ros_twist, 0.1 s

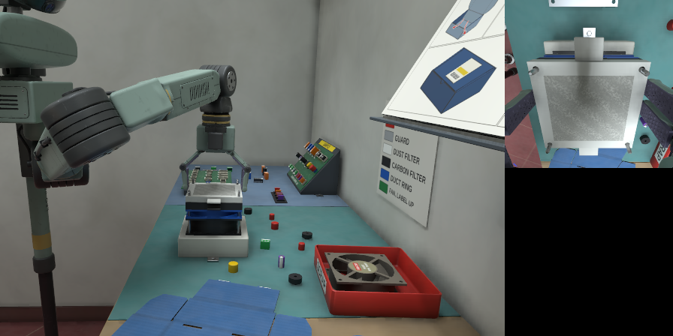R 568 1 127, 0 -2 -100, 100 1 0, 120. Base. Camera 593 -879 366, 7 98 -21, 100 -6 3

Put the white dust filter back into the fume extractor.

twist: {linear: {x: 0.000, y: 0.080, z: 0.072}, angular: {x: 0.00, y: 0.00, z: 0.00}}
gripper: {position: 0.120}
cmd_vel: {linear: {x: 0.000, y: 0.000}, angular: {z: 0.00}}
